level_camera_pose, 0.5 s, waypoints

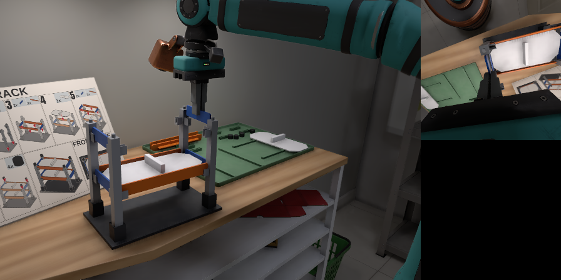R -19 209 822, 0 100 0, -79 0 -61, 3. Camera 446, 1 33 95, 100 -4 0
R495552455500600500421500439003

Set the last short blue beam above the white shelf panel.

R495557455500600500421500438000
